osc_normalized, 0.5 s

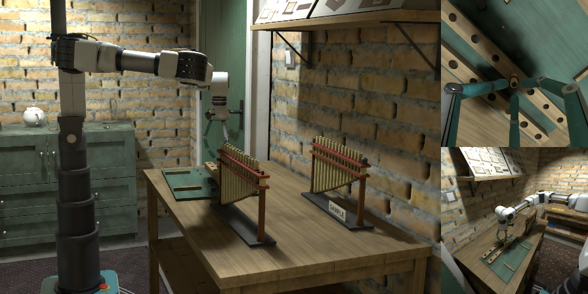R 559 -40 911, 0 0 -100, -23 97 0, 23, tips 0 -18 199, 16 9 199, -15 9 199. Base. Camera 65 -1854 1333, 26 94 -20, 96 -26 1

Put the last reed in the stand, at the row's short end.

[0.001, -0.003, -0.142, 0.000, 0.000, 0.000, 0.75, 0.000, 0.000, 0.000, 0.000, 0.000, 0.000, 0.000, 0.000, 0.000, 0.000, 0.000, 0.000]
